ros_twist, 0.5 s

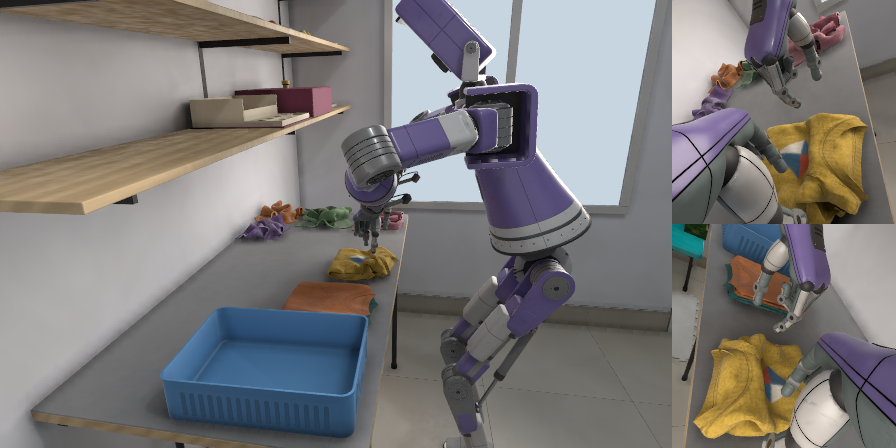R 331 -110 105, 0 0 -100, 55 83 0, 26, tips 15 18 124, 15 75 125, 6 43 74, -10 40 66. L 343 38 105, 0 0 -100, -47 88 0, 26, tips 15 -18 124, 15 -75 125, 6 -43 74, -10 -40 66. Base. Camera 191 1211 569, 20 -93 -32, -98 -20 -3

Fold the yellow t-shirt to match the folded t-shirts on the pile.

right_twist: {linear: {x: -0.052, y: 0.017, z: -0.024}, angular: {x: 0.01, y: 0.00, z: 0.49}}
right_gripper: {position: 0.024}
right_thumb: {thumb_x: 0.000, thumb_y: 0.004, thumb_z: 0.000}
right_index: {index_x: 0.000, index_y: -0.006, index_z: 0.000}
right_middle: {middle_x: 0.000, middle_y: 0.000, middle_z: 0.000}
right_ring: {ring_x: 0.000, ring_y: 0.000, ring_z: 0.000}
left_twist: {linear: {x: -0.044, y: -0.009, z: -0.024}, angular: {x: 0.00, y: -0.01, z: -0.56}}
left_gripper: {position: 0.023}
left_thumb: {thumb_x: 0.000, thumb_y: -0.006, thumb_z: 0.000}
left_index: {index_x: 0.000, index_y: 0.006, index_z: 0.000}
left_middle: {middle_x: 0.000, middle_y: 0.000, middle_z: 0.000}
left_ring: {ring_x: 0.000, ring_y: 0.000, ring_z: 0.003}
cmd_vel: {linear: {x: 0.000, y: 0.000}, angular: {z: 0.000}}
